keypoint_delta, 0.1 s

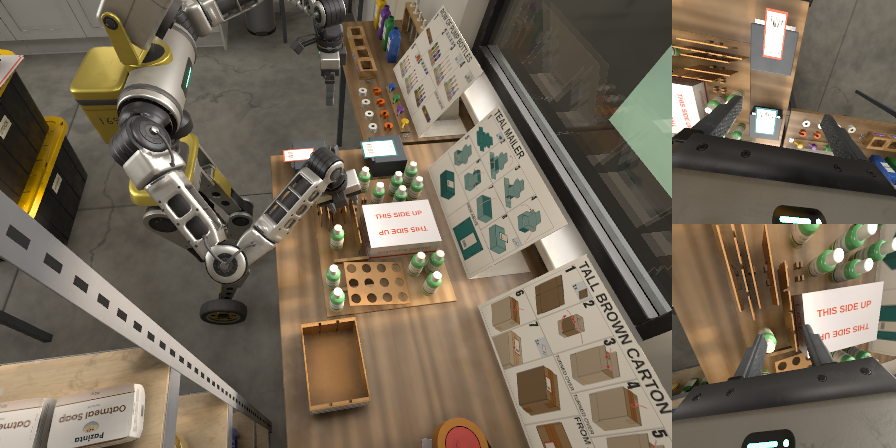R 49 778 574, 24 95 21, 94 -28 21, 51. L 2 654 893, 0 100 0, -8 0 100, 110. Base. Camera 948, 3 84 55, 100 -4 0

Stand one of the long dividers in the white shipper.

R544527518480496476455523466 L500500500 B500500500
